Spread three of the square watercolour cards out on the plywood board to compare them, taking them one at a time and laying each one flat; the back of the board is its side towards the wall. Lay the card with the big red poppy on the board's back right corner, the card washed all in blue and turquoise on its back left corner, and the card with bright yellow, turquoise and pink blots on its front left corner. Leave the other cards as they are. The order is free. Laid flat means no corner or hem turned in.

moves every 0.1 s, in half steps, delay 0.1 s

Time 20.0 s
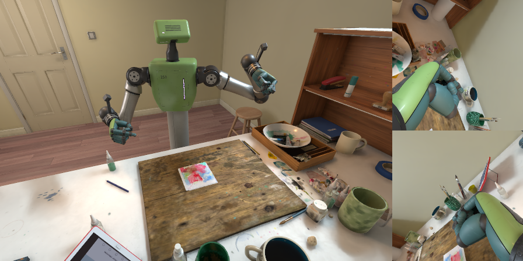C532 R435601408596517479478504403000t523546583i517553626m506544575r490540570l478538564e377652504 L575564434472521406411457516000t521456581i517452624m506456574r490460567l478461560e603607526

R510504497495496509500t499499498i500498499 L501512479502510488500
R517506493493494514500i500498500 L499522468502514482500
R524510493492494516500t499499499 L492528463504516478500
R530514494492494516500 L484538461504518478500
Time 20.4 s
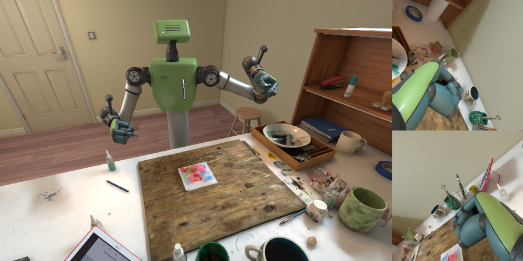C532 R437602407596522481480500402000t522544581i517549625m506543575r490540567l478538560e376651502 L575567430468524408409464522000t521456581i517452624m506456574r490460567l478461560e602607527

R537516492492492516500 L476546460502518477500
R542518489491492518500 L472552458502518475500
R546522489491492520500 L468554459505520474500e506484508
R549526488489492519500 L465556460505522474500e509478505
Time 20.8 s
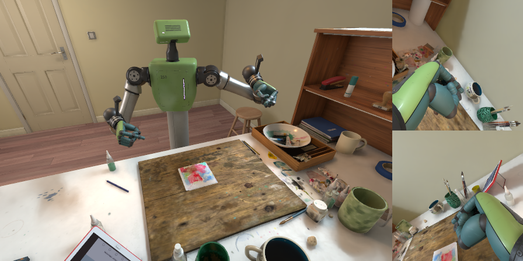C532 R444606406593533484486491401000t521544581i517547624m506543575r490540567l478538560e377649498 L570577422461533414408479533000t521456581i517452624m506456574r490460567l478461560e602608529

R551526488489492519500 L463556461503522473500e509474499
R553528489491492520500 L462558463503520473500
R553526489491492520500 L461556465504520472500
R553528489490490522500 L458556468504522472500
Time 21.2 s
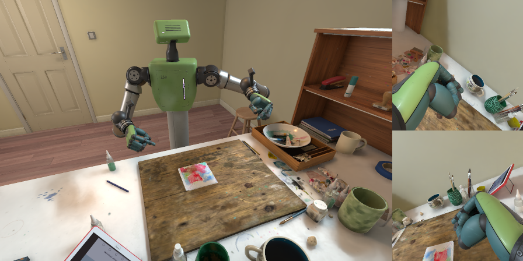C532 R455612403588546486494482402000t521544581i517547624m506543575r490540567l478538560e380649493 L562590414456544422412496547000t521456581i517452624m506456574r490460567l478461560e604602528

R551528488488490521500 L456556470504524472500
R551530488488492521500 L458558475506522472500e509454467
R553532489490492522500 L457560477506522472500e497504465
R551532488490492522500 L454560480504522472500
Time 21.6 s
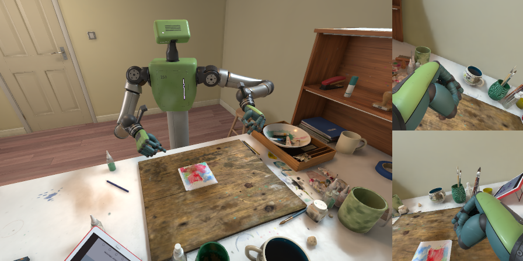C532 R466619401580558488505474404000t521544581i517547624m506543575r490540567l478538560e384647488 L553603408454556431422512562000t521456581i517452624m506456574r490460567l478461560e607591523

R548532489491492520500 L449560482504522472500
R548534489489490519500 L448562484506522472500
R548536491489492519500 L449562488505522474500
R546538491491492520500 L448564492505522474500
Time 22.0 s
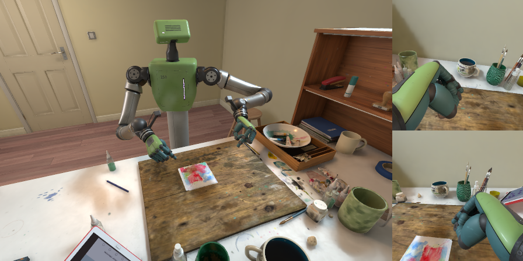C532 R477627399571570488516468406000t521544581i517547624m506543575r490540567l478538560e389646483 L542616404457568440437525574000t521456581i517452624m506456574r490460567l478461560e603603515

R543538492491492520500e516490480 L449564495505520474500
R536538494491492520500e499482474 L451562495503520473500
R529534495491492518500e495482477 L453562501502520475500
R518530496492492516500e499488485 L459554507504518478500
